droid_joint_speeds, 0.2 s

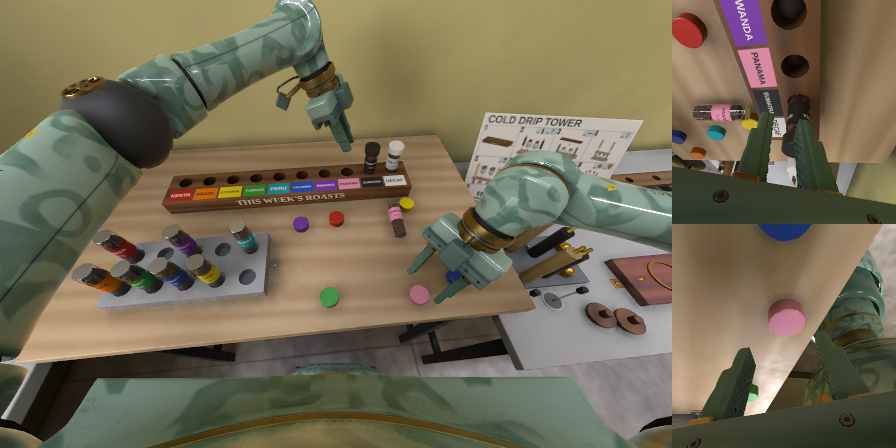R joints 75 62 -76 137 -112 92 100, 300 -165 58, -24 34 -91, -82 -57 0, 53. L joints 98 5 -82 50 135 -98 -31, 600 -27 134, -10 -41 -91, 97 -25 1, 20. Torso joints 279. Base. Head 0 56. Camera 161 0 452, 56 0 -83, 0 -100 0

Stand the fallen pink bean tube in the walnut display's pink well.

[-0.13, 0.03, -0.07, 0.05, -0.13, -0.12, 0.05, 0.51, 0.02, 0.14, -0.14, 0.44, -0.16, 0.27, 0.60, 0.60, 0.000, 0.000, 0.000, 0.00, 0.00, 0.00]
